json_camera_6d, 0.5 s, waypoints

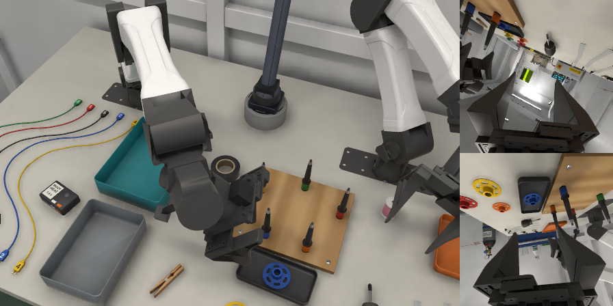R 27 141 721, 70 53 47, 14 -75 64, 75. L 295 131 731, -64 76 -12, 76 61 -22, 75. Camera 746, 0 -66 -75
{"right": {"position": [0.027, 0.141, 0.721], "rotation": [-0.698, 0.385, 0.604, 0.140, -0.754, 0.642], "gripper": 0.075}, "left": {"position": [0.295, 0.131, 0.731], "rotation": [0.092, 0.233, 0.968, 0.761, 0.611, -0.219], "gripper": 0.075}}

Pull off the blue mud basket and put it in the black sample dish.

{"done": true}
